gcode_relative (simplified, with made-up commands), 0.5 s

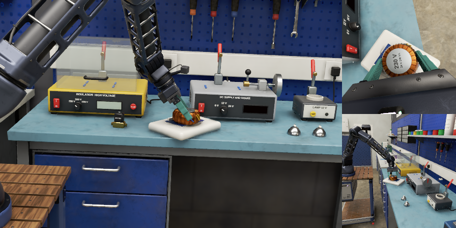R 666 505 66, 62 3 -79, 4 -100 0, 87. Camera 588 -1083 483, 1 97 -26, 100 0 5

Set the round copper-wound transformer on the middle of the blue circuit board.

G91 G1 X0.5 Y0.1 Z-1.4 A0.0 B0.2 C0.0 S109.7
